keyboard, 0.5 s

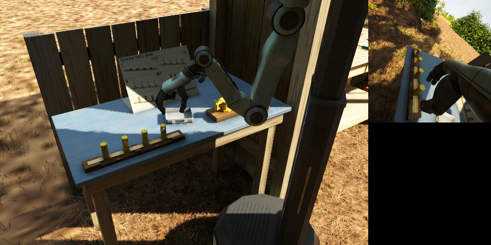R -63 627 1103, -4 100 -1, -100 -4 -2, 58, tips 19 18 148, 31 94 150, 8 96 150, -13 48 79. Base. Camera 1641, -1 53 85, 100 2 0

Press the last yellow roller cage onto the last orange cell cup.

> d13 r14 z2
